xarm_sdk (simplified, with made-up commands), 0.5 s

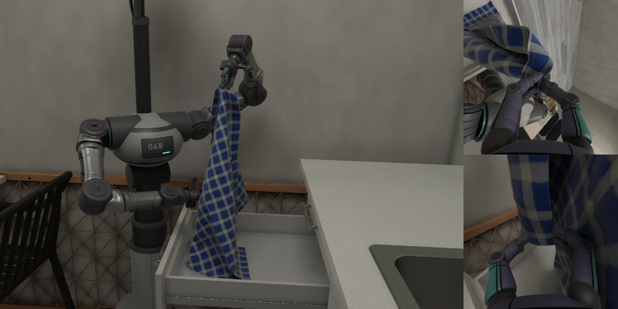R 205 158 844, -10 99 -11, 100 10 0, 27, tips 0 -19 96, 8 19 97, -8 19 97. L 232 178 1205, 37 -56 -74, 41 -62 67, 0, tips 0 4 96, 8 -2 98, -8 -2 97. Camera 1380 -451 1382, -83 48 -29, 49 87 2
right.set_servo_cartesian([204.6, 157.7, 843.7, -178.1, -83.8, 93.6])
right.set_gripper_position(279)
right.move_thumb(0.0, -19.5, 95.7)
right.move_index(7.6, 19.2, 96.8)
right.move_middle(-7.6, 19.1, 96.8)
left.set_servo_cartesian([231.7, 177.8, 1204.5, 137.8, -0.1, 33.7])
left.set_gripper_position(0)
left.move_thumb(0.0, 4.5, 96.0)
left.move_index(7.6, -2.4, 97.6)
left.move_middle(-7.6, -2.1, 96.8)

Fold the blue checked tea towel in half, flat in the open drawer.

right.set_servo_cartesian([207.5, 157.5, 844.4, -178.3, -83.8, 93.9])
right.set_gripper_position(281)
right.move_thumb(0.0, -19.7, 95.8)
right.move_index(7.6, 19.4, 96.8)
right.move_middle(-7.6, 19.4, 96.8)
left.set_servo_cartesian([224.1, 179.1, 1205.0, 138.0, -1.6, 32.2])
left.move_thumb(0.0, -13.2, 85.1)
left.move_index(7.6, 12.9, 88.9)
left.move_middle(-7.6, 11.5, 89.2)
